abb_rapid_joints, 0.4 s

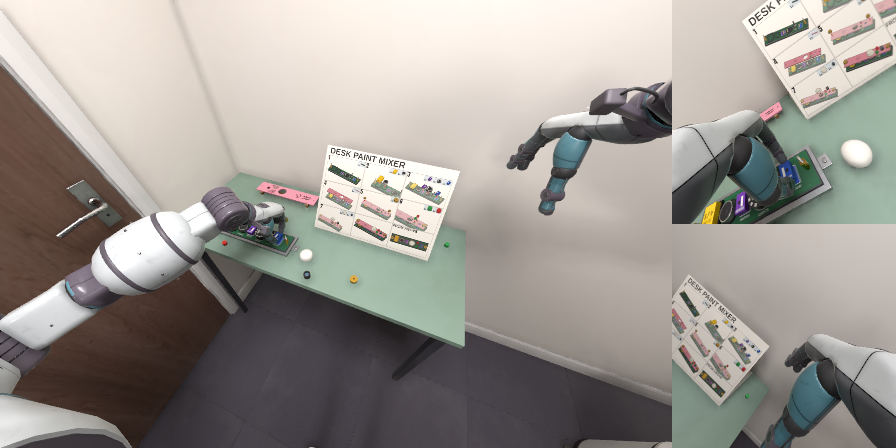R joints 78 67 -35 128 -116 92 -132, 616 -318 370, 0 0 -100, 100 0 0, 119, tips 21 -14 152, 30 130 154, 6 130 155. L joints 41 56 -31 118 38 -65 31, 647 291 52, 2 1 -100, -98 21 -2, 13, tips 21 -36 153, 23 -82 155, 9 -55 79. Torso joints 483. Base. Head 9 48. Camera 192 13 646, 67 11 -74, 16 -99 0
T_ROB_R: MoveAbsJ [78.0,67.1,-34.7,127.7,-116.0,92.4,-132.4], vmax, fine, tool0;
T_ROB_R: g_MoveTo 119.0;
T_ROB_R: Set_thumb [21.3,-13.6,151.9];
T_ROB_R: Set_index [30.0,129.6,153.6];
T_ROB_R: Set_middle [5.7,130.3,154.5];
T_ROB_L: MoveAbsJ [41.3,55.7,-30.8,117.9,38.4,-65.0,31.3], vmax, fine, tool0;
T_ROB_L: g_MoveTo 12.5;
T_ROB_L: Set_thumb [21.3,-35.5,153.0];
T_ROB_L: Set_index [22.9,-81.9,154.7];
T_ROB_L: Set_middle [8.9,-55.0,79.4];
Set_torso [483.2];
Set_base [0.0,0.0,0.0];
Set_head [9.0,47.7];

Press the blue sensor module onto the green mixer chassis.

T_ROB_L: MoveAbsJ [40.7,55.4,-31.0,117.4,37.6,-64.2,31.2], vmax, fine, tool0;
T_ROB_L: g_MoveTo 0.0;
T_ROB_L: Set_thumb [22.3,-45.4,150.8];
T_ROB_L: Set_index [23.9,-72.3,152.6];
T_ROB_L: Set_middle [8.9,-54.5,80.0];
Set_base [0.1,0.2,0.0];
Set_head [8.9,47.7];
